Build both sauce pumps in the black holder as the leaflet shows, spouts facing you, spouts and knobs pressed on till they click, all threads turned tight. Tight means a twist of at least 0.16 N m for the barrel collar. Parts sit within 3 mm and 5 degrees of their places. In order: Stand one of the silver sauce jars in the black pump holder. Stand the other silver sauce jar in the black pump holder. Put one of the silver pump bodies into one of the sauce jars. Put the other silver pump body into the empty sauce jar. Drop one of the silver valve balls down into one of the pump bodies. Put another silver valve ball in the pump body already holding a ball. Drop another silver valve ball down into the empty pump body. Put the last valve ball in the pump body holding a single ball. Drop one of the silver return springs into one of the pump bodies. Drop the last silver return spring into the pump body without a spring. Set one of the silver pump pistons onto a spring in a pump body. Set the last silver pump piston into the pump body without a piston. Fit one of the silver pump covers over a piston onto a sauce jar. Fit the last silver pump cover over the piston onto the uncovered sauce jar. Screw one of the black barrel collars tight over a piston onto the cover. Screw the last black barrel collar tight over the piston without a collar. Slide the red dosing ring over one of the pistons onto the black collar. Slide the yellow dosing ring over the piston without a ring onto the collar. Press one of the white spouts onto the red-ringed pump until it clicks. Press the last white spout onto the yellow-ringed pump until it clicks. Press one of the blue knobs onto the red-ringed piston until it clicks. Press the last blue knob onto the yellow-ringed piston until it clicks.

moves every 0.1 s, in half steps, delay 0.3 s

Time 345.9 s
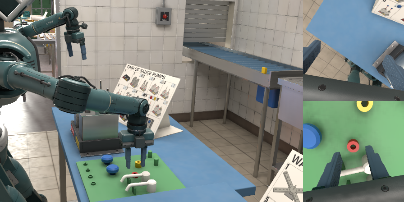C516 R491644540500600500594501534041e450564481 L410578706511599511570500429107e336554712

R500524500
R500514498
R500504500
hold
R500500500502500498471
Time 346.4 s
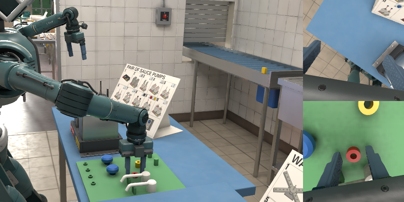C516 R491652540499600500594501534041e451567483 L410579706511599511570500429107e336554712

hold
R500500500500500500500
hold
hold
hold
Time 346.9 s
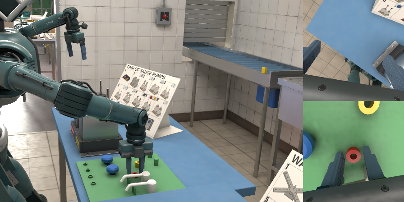C516 R491652540500600500594499534028e451567483 L410578706511599511570500429107e336554712

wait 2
R500484500
R500464500
R498442502e495472490
R495428507500498500500
R486418521500490500500
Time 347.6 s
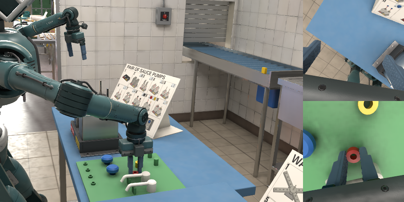C516 R491649540500600500594500534022e451567483 L410579706511599511570500429107e336554712

R475414536500480502500
R465418551500472502500
R457428562500468500500
R452438567500464500500
R448444569500462502500e524470538
